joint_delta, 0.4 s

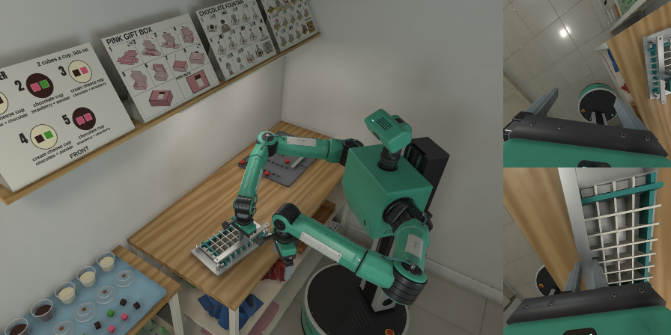R joints 95 21 -104 85 -84 78 -147, 638 -61 86, 0 0 -100, 50 -87 0, 22. L joints 117 48 -100 96 -71 98 -132, 587 275 319, 0 0 -100, 0 -100 0, 110. Torso joints 566. Base. Camera 917 1061 1329, -21 -78 -59, -97 25 2

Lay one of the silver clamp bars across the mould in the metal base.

R494501497503491491504478 B500500500
